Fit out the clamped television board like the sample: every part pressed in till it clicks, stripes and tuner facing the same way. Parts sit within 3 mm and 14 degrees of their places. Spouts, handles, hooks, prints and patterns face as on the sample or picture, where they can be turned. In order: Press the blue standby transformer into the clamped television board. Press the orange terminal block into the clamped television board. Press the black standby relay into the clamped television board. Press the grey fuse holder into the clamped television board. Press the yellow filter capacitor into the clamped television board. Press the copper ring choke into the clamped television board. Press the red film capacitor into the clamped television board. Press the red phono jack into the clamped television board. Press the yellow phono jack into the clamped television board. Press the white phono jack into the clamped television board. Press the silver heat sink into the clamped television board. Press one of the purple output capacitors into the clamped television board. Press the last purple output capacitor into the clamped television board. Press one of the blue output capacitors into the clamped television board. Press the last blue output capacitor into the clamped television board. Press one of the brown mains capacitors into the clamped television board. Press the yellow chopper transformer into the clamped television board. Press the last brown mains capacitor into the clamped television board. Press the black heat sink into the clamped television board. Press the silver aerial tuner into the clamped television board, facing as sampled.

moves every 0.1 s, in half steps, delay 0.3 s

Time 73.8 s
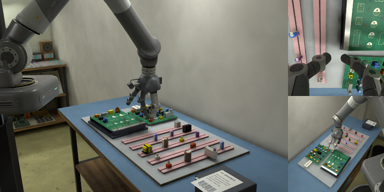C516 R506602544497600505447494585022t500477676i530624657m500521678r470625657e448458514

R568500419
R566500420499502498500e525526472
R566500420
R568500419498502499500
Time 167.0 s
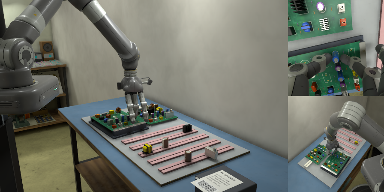C516 R484608567502600495531495405026t500475675i530603672m500524677r470608670e416466569

R535458435501512502500i500508494r500505495
R544480416501514502500i500504496
R550494408500516500500e546506480
R550498408500516500500i500502499r500503497
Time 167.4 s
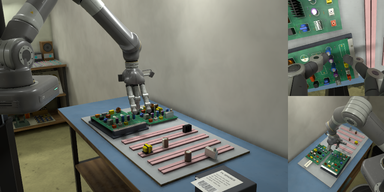C516 R489597559502600496526495403033t500471676i530622659m500527678r470619662e416460563

R550500408500516500500r500503497
R549500406500518500500r500503497
R549500406500518500500r500504497
R548500409500516500500
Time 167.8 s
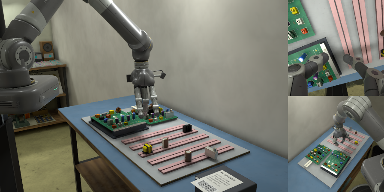C516 R500596538501600496514496401033t500471676i530625657m500527678r470617663e427462558

R548500409500516500500r500505495
R549500406499516498500r500505496
R549500406499518498500r500505496
R550500408500518500500
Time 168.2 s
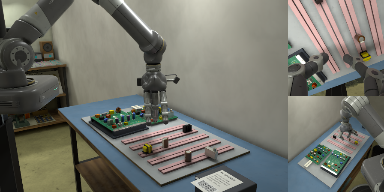C516 R511596518500600496501496400033t500471676i530625657m500527678r470619662e439466550

R548500409500516500500r500504496
R548500409499516498500
R548502409499516498500
R547508411500516500500e552542456
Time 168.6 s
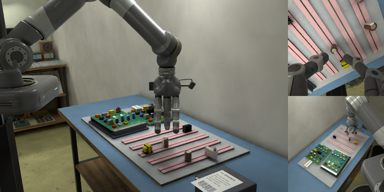C516 R522596497499600496488496401033t500471676i530625657m500527678r470624658e452471541

R540524425500514500500e547548461
R530540445499510498500e538546468
R516540470
R505532490499502498500
